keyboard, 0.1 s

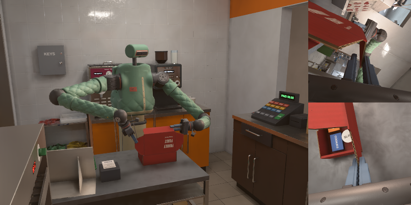R -135 587 1637, 44 88 16, 27 3 -96, 2. L 113 535 1750, -96 0 -27, 7 -97 -24, 14. Base. Camera 775, 0 19 98, 100 2 0

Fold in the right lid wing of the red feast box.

R> x2 L> d2 w1 x1
